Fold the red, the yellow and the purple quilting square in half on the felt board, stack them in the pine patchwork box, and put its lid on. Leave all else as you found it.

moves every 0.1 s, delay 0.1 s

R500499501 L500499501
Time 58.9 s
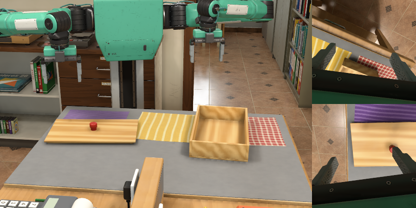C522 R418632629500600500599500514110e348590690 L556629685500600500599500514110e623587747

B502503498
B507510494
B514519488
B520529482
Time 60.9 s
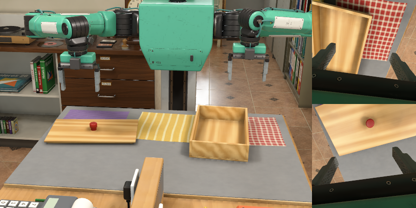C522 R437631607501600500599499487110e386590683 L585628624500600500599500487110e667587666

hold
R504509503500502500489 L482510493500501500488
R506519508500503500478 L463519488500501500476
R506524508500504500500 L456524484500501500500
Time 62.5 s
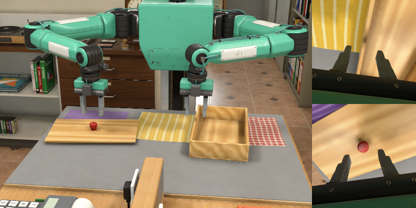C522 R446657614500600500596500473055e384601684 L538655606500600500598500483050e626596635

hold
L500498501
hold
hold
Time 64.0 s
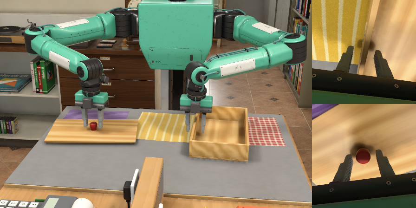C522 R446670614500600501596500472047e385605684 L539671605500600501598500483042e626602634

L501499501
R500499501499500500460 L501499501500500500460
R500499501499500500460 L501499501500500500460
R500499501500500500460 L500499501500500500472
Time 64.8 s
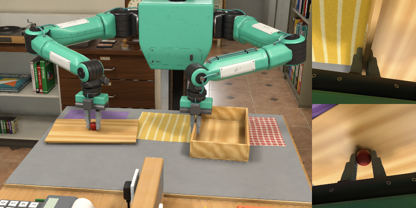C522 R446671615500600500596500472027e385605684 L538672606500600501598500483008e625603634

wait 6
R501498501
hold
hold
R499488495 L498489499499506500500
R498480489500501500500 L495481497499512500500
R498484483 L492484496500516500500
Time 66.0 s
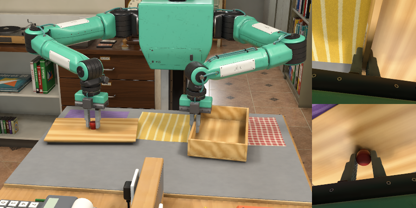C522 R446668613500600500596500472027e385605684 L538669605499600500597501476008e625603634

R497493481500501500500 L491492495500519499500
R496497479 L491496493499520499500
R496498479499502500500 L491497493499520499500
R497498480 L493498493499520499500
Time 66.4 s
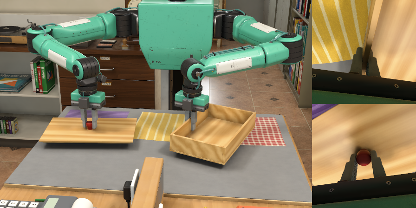C522 R444666604500600501596500471027e388603679 L534667602499600501586501449008e622601633

R497498480500501501500 L494498492499520499500e488498496
R496498479500501501500 L496498491499520499500e488496496
R497498479500502500500 L496498490499520499500
R497498479 L497497489499520499500
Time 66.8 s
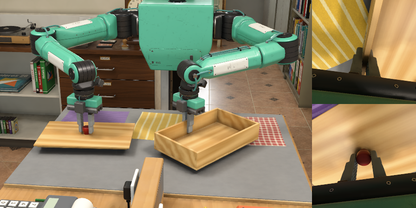C522 R442666594500600501595500468027e393604674 L531667598499600501565501424008e617601631

R497498480499501500500 L498498488499519499500
R497498480499501500500 L498498487499519500500
R496498479499502500500 L499498486498520500500
R497498479 L500497485498520499500
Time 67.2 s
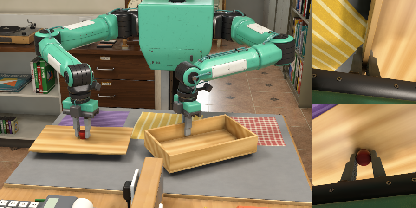C522 R440666584500600500594500466027e398604669 L529667592499600502538502408008e614602630

R497498480500501501500 L500498484498520499500
R496498480500501501500 L500498482499520500500e488498497
R497498480499502500500e521500484 L500499481499520500500
R497502481e521500485 L500502482498518500500
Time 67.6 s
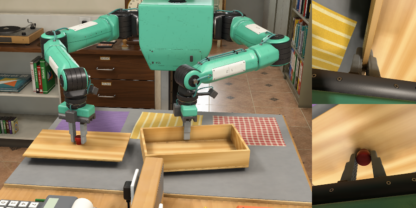C522 R439666575500600501594500465027e406605663 L529667584500600502507502400008e610602629

R497507484 L500507485498516500500
R499512492 L501512491498509500500
R500513498500501500520 L501512497498502500535
R500508502 L500508502
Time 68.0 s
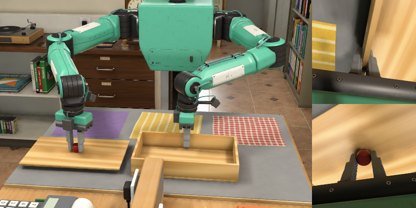C522 R438671569500600500593500463027e412606659 L529671579500600501488501401008e606604629

R501501502 L501503502
hold
hold
hold
hold
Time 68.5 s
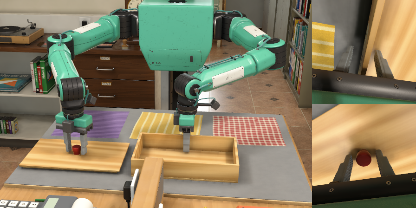C522 R438672569500600500593500463047e412607659 L529673579500600500489500401043e606605629

R500480501 L500476501
R502463502 L502454501
R513460505500503500500 L509452503e508476502
R527469507502508500497 L518465504
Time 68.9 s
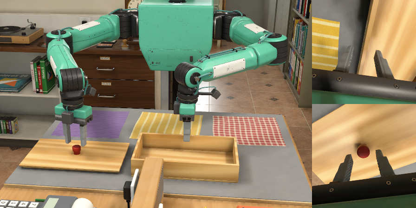C522 R438662569500600500593500462047e412603659 L529661579500600500488500401043e607601629

R541481509503512499500 L527481503
R551491511503515498500 L534494503500500500497
R553496512503516498500 L537500505
R554496513503516498496 L536500506
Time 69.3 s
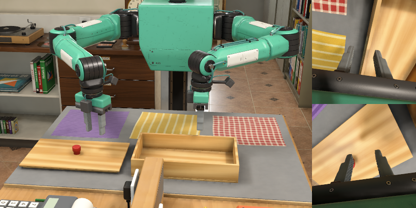C522 R454656572502600503585500448044e416600657 L540654580500600500489500401040e617596631

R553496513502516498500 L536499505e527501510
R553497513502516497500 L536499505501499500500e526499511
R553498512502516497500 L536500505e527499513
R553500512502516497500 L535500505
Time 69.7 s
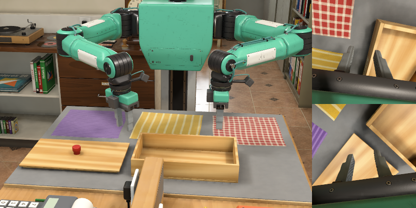C522 R480654578507600506568500426040e423599653 L558654582500600500489500401040e631596637

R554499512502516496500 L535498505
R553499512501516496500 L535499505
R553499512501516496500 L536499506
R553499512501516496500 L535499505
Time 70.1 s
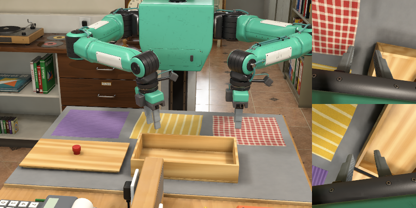C522 R504654583514599506548499412040e432601649 L573654584500600500489500401040e643596643

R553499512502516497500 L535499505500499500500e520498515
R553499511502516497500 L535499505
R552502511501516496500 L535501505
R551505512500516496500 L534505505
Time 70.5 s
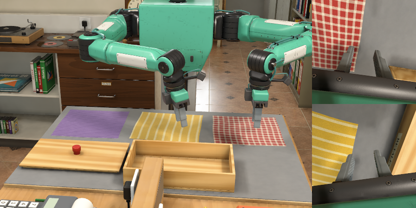C522 R528654587520598505525500403040e444602646 L589655586499600500490500400040e653596651

R550510511500515496500 L533511505
R550515511500515496500 L533516505
R549518510500515496500 L533519505500499499500
R545517509500514497500 L530518505
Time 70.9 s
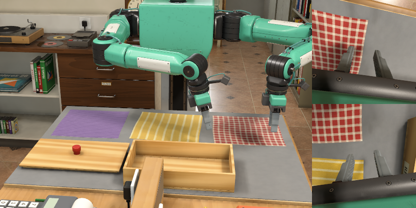C522 R551660592526597501502500400040e457606644 L604661588500600501490501400040e662599659

R527510507500509498500 L518511504e507503508
L505502502e501499501
Le499499498
hold
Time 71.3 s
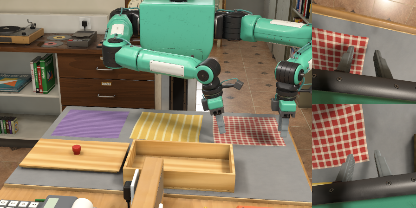C522 R560664594528596498491500400040e465608644 L611665589500600500491500400040e666600663

R500499501
hold
R499508501 L499507501
R497524502 L496523501
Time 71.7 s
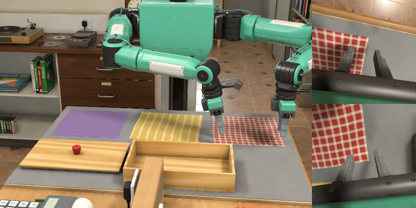C522 R561664594528596498491500400040e465608644 L611665589500600500491500400040e665600663

R497530502 L496530501
R498524501 L498524501
R499514505499500500487 L499513504499500500487
R500505510 L500505510
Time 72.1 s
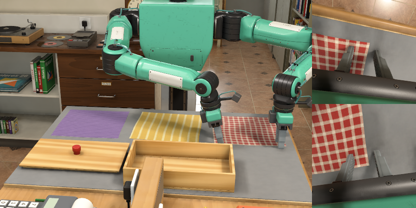C522 R560676594528596498491500400040e465614645 L610676588500600500491500400038e664604662

R500502511500500500482 L500505512500500500485
R501502510 L501505511
R500502507500500501493 L501505507500500500494
R500502506500500501494 L500505508500500500494
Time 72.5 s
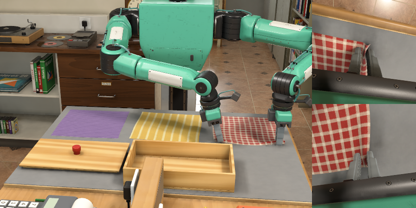C522 R560676598528596497491500400004e464614645 L610676592500600501491501400005e666604664

R500502503500500500495 L500505504500500500495
L500505504
hold
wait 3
R500482509 L501485510e504491504
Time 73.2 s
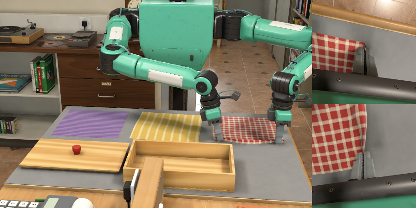C522 R560675599528596497491499400002e463614645 L610676593500600499491499400002e667604665

R501463517 L502465517
R502453523 L502452522
R502457528e493475499 L501455528
R502470535 L503468536
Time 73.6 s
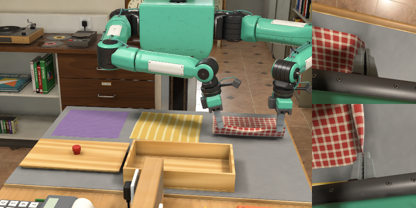C522 R561666603528596497491500400002e460608644 L611667597500600500491500400002e671600670

R503482543 L504481543
R504494548 L504494548
R505503549 L504503549
R504512547501500501500 L505512548
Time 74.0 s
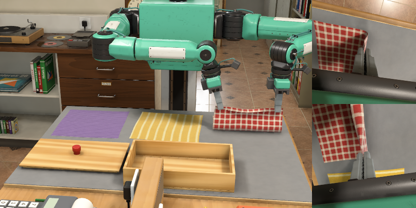C522 R563654622528596497491500400002e456601644 L613655616500600500491500400002e678598682

R503520544 L504519545
R503526541 L503525540
R503529535 L503529535
R502529524 L502529524
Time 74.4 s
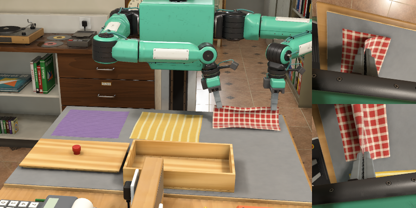C522 R564661639527596498491500400002e457605644 L615661634500600500491500400002e684601696

R501527513500500500514 L501526513500500500514
R499516506 L499516507
R499504504 L499504504
hold
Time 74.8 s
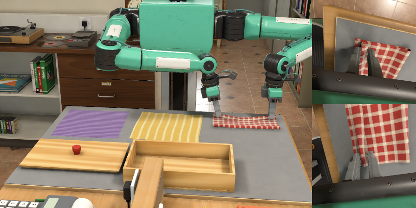C522 R565674648527596498491500400016e458610644 L616674643500600500491500400016e685602701

hold
hold
hold
hold
hold
